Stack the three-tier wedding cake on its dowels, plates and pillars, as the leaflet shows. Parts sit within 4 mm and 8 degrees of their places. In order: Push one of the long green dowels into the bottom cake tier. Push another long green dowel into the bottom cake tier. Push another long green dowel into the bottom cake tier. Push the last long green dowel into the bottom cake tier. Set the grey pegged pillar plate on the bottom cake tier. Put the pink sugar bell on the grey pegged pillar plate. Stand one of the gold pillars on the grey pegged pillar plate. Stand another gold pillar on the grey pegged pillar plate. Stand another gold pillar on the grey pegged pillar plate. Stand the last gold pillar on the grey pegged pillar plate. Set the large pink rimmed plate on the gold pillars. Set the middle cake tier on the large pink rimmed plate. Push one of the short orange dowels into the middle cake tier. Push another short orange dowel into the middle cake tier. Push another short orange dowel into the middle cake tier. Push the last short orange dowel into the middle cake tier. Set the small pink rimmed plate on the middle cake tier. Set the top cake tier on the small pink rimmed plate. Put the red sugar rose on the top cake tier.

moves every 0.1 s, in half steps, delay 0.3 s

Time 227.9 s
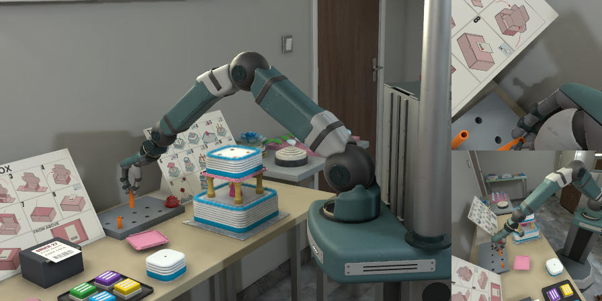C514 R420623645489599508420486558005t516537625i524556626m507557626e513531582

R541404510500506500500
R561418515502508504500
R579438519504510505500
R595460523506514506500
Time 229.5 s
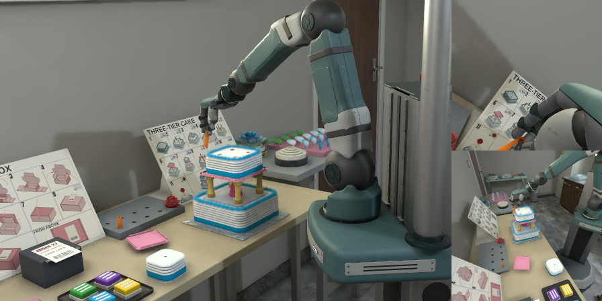C514 R483585660482595526448468579005t516537625i524556626m507557626e554504560

R546508513502510501500
R528506507
hold
hold
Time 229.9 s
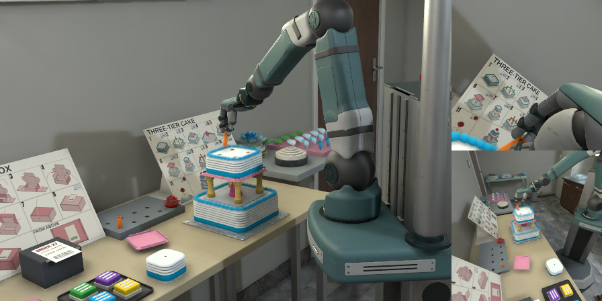C514 R498587664483594531457465583005t516537625i524556626m507557626e558503558

hold
R501504503498500499500
R501506503497500498500
R502506501497500498500
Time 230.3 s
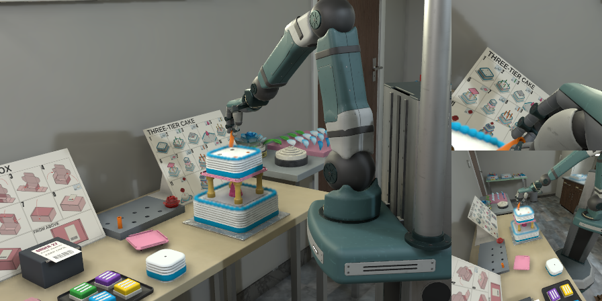C514 R501587664484594532458465584005t516537625i524556626m507557626e558503558

R502506501497500498500
R502506501
R500508500
R502506497
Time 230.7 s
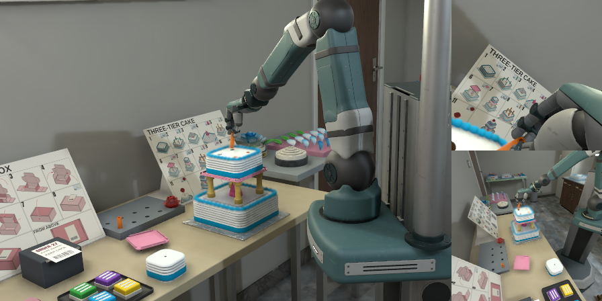C514 R501589665486595529458467585005t516537625i524556626m507557626e558503559

R503504495498500499500
R500502500491500495500
R495500509484498488500
R492502514480496486500
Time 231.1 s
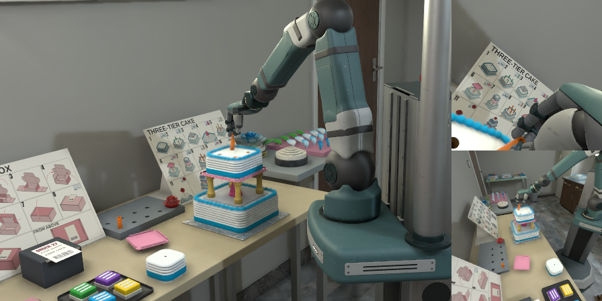C514 R501590664486595529458468585005t516537625i524556626m507557626e558503559

R490504513482496487500
R491504511484496488500
R491504511485496489500
R496504507
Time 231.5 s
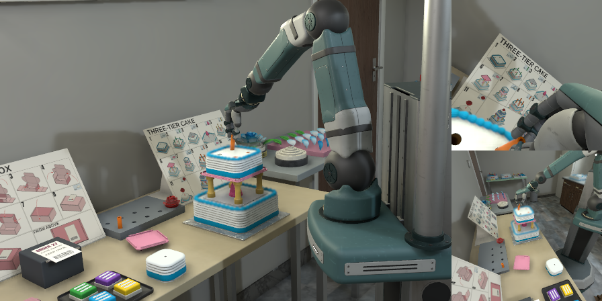C514 R500591666493598517454482587005t516537625i524556626m507557626e556504562

R499502502498500499500
hold
hold
R499516502
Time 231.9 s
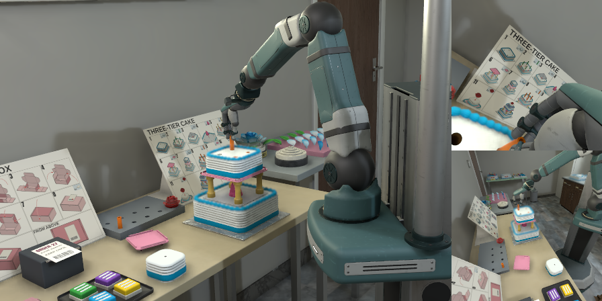C514 R499592667499600509451492587005t516537625i524556626m507557626e554505567

R500532500
R500534500
R500528500t500506498i499497499m499497498
R500518500t500502500i500499500m500499500
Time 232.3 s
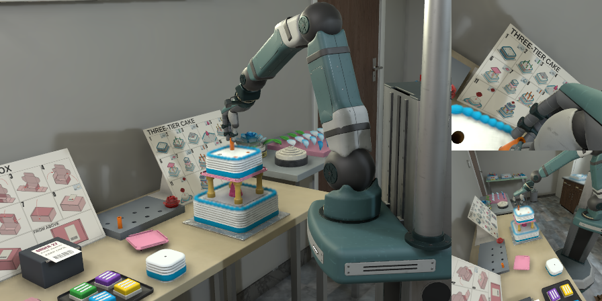C514 R499594667499600509451492587005t516537625i524556626m507557626e553506568

R500508500t500499500i500501500m500501500
Rt500497500i500503500m501504500
Rt500495500i500505500m500505500
Rt500490499i500510500m500510500
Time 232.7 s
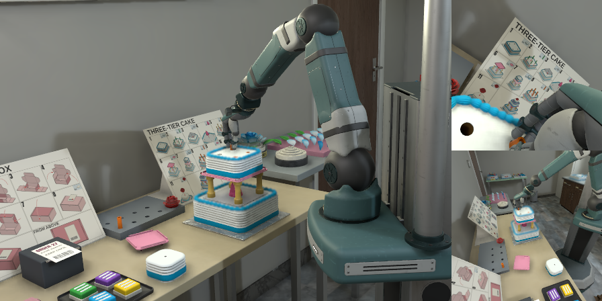C514 R499599667499600509451491587007t516536626i524557626m507558626e552507570

Rt500493499i500507499m500506499
Rt500497499i499504499m500502499
R495484497i499500500m500499500
R489464496500498500500
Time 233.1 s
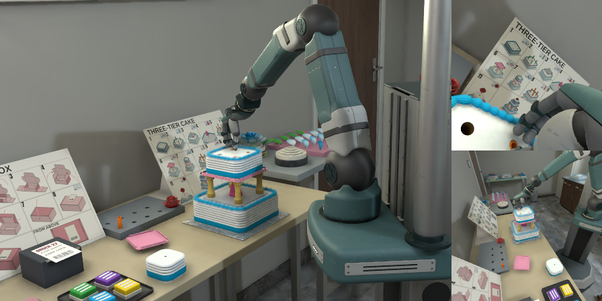C514 R499599667499600509451491587022t515528625i524565626m507566626e552506570

R461464484500492500500i500499500
R427484471500484500500
R405496465502482501500
R399500462501482503500
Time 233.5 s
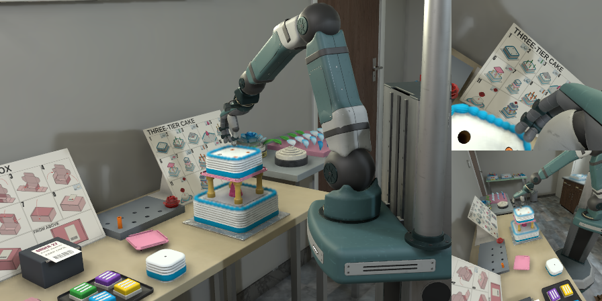C514 R495594665498600509449491586022t515528624i523565626m507565626e552506568

R401500460501482503500
R399500459501482503500
R397500458501482503500
R399500459501482503500
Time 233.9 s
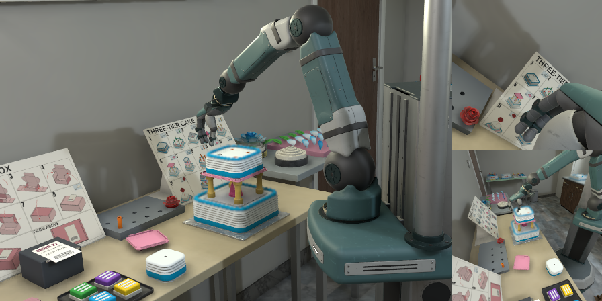C514 R477593659496600509439490578022t515528624i524565625m507565626e548507569

R400500457501484503500
R400500457500484504500
R400502457501484503500
R399506459501484503500
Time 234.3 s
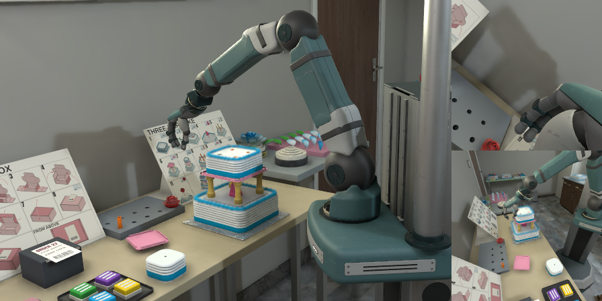C514 R453593649493599509428489568022t515528624i524565625m507565626e538510571

R402518461500486504500
R407532461500488504500
R418552466500488504500
R431572471501490503500
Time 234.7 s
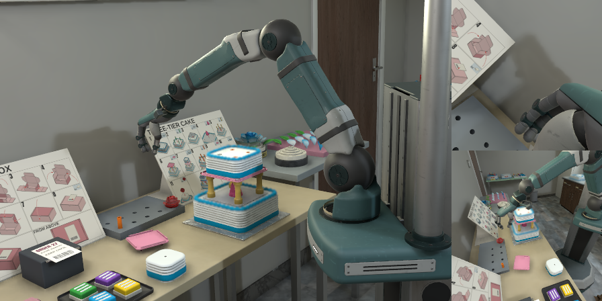C514 R434594642491599508421488560022t515528624i524565625m507565626e530514572

R450588478501492503500
R465596484
R478598490499498502500
R483598493500498500500
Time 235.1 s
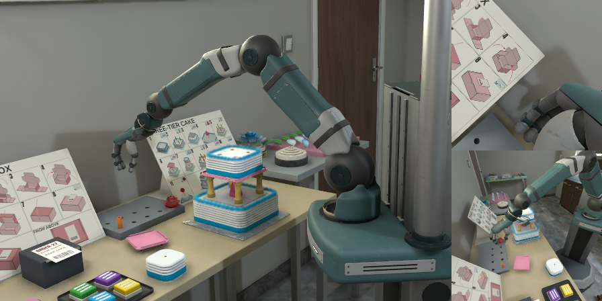C514 R417607635489599507417487554022t515528624i524565625m507565626e518522575

R489582496
R493558496
R498530496
R500510500
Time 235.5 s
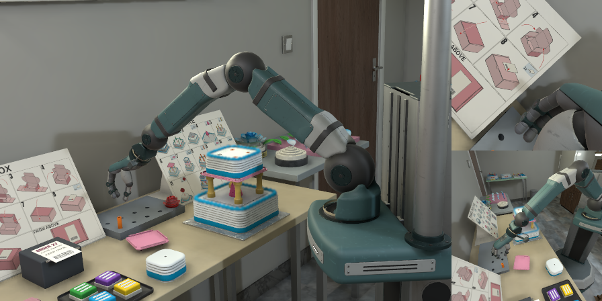C514 R413629633489599507416487552022t515528624i524565625m507565626e509532578

hold
R500500500
hold
R499514502
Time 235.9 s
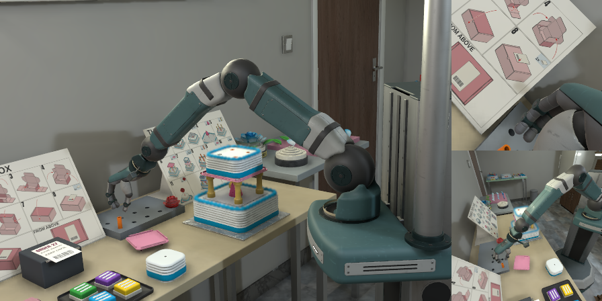C514 R412635633488599507416486552022t515528624i524565625m507565626e506536580

R494532506
R493538508
R495536504t500502500i500498500m500497500
R497524501t500505500i500495500m500494500
R500514500
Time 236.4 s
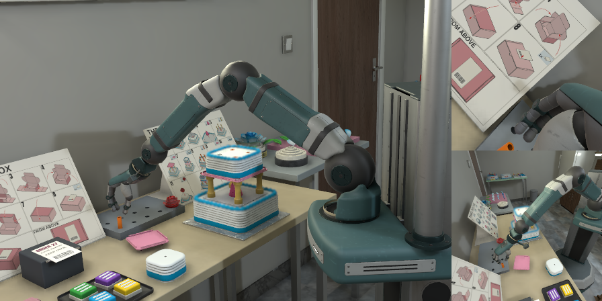C514 R411638633488599507416486552022t515528624i524565625m507565626e505539581

R500504500t500505500i500495500m500494500
Rt500504500i500495500m500494500
R500500500t499504500i500495500m500494500
Rt499500500i500494500
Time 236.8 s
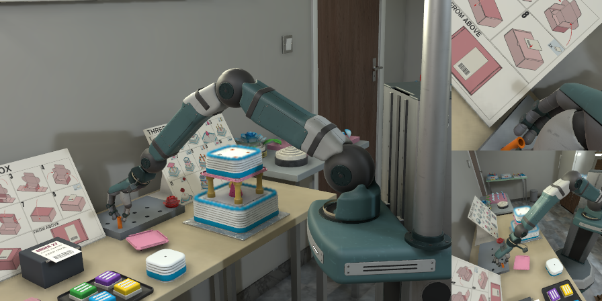C514 R411644634488599507416486552014t516532624i524561625m507560626e503542582

Rt500502499i500499499m499498499
Rt501507498i499498499m499497498
Ri499500499
R500484500i500498499
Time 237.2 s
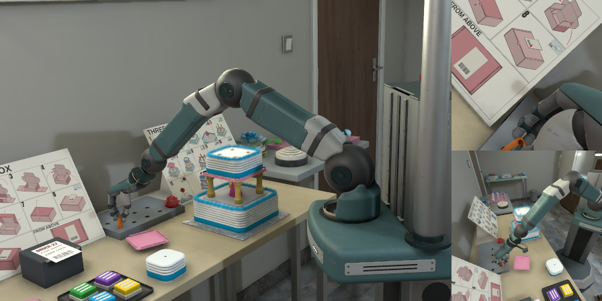C514 R411644634488599507416486552007t515534625i524556626m507556626e503542582

R500462500m500497499
R500434500t499505499i500497499
R501414498
R500402500
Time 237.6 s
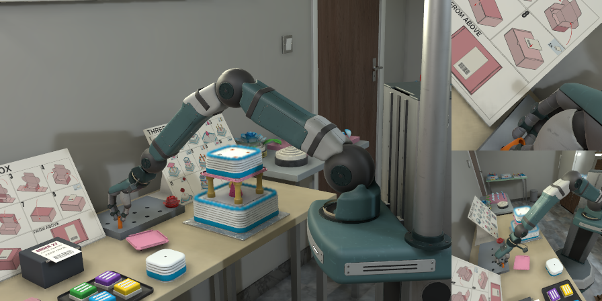C514 R411643634488599507416486552005t516536624i524557625m506555626e503542582

R500396500
R502394501
R504392500
R517396503500502500500
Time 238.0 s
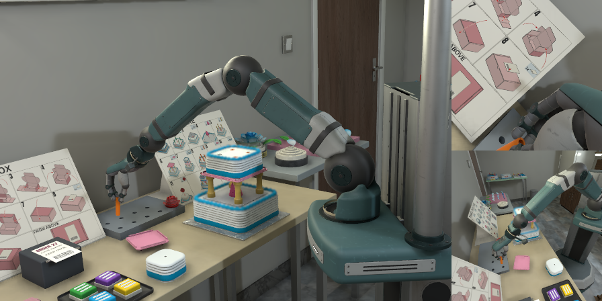C514 R411622634488599507416486552005t516535625i524556625m506555626e510531577

R531400507500504500500
R551414512502506501500
R574430516504508505500
R590452520505512508500
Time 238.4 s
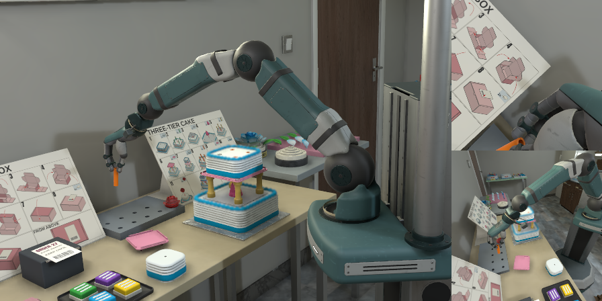C514 R413602634488599507416486552005t516535625i524556625m506555626e516524575

R599472521505514508500
R604488524506514506500
R606496525506514506500
R606500525504516505500
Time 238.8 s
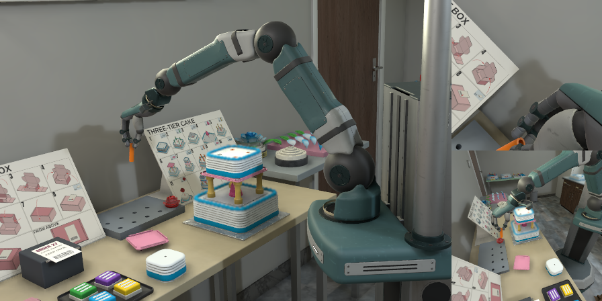C514 R428586638485598511420481557005t516535625i524556625m506555626e529514570

R606500525504518505500
R608500526506518506500
R608500526507518504500
R598502523505516503500
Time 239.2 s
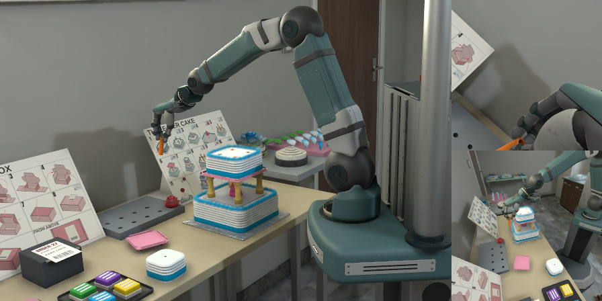C514 R450584643481597517428475565005t516535625i524556625m506555626e543506564

R586506520505516503500
R575508519505514503500
R568510519503512502500
R558510516503512502500
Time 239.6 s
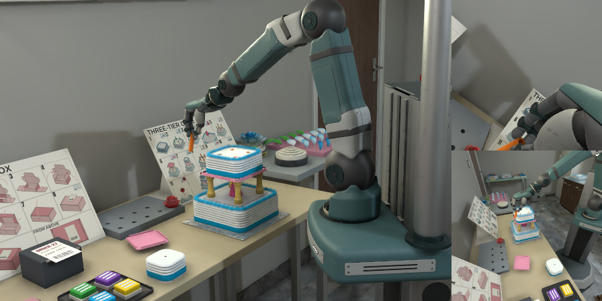C514 R472584648479595524439469573005t516535625i524556625m506555626e554503557

R548510512502510501500
R533506508503506499500
R516502505
hold
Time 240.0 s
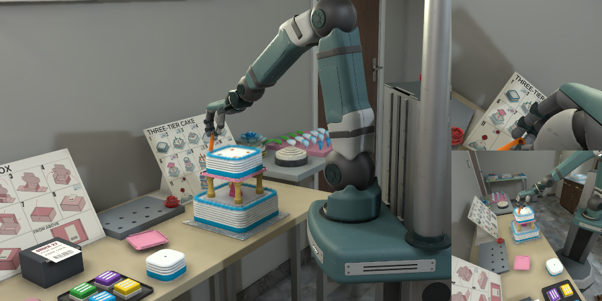C514 R488587651480594529448465578005t516535625i524556625m506555626e559502553

hold
R499502502495500497500
R498504503491500495500
R500506504491500495500
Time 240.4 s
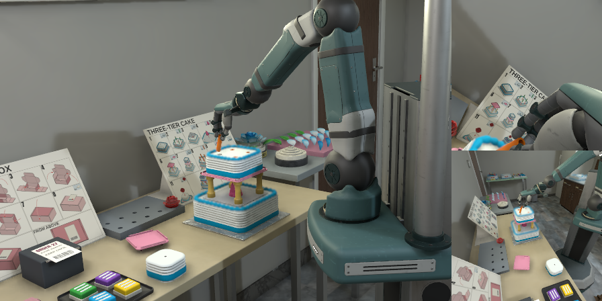C514 R491587652481593530449464578005t516535625i524556625m506555626e559502553

R500506504493500496500
R501508503
R500508500
R502506497500500500500
